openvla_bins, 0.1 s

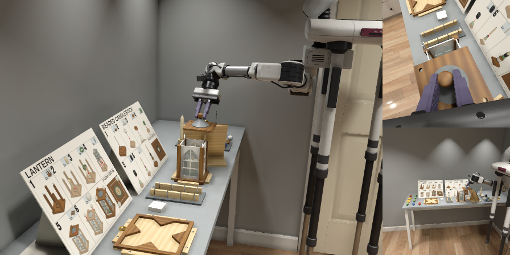R 40 -50 1670, -27 89 -37, -93 -14 35, 23. Base. Camera 672, 3 -96 -28

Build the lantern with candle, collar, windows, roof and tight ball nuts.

124 132 120 128 128 128 34 128 128 128
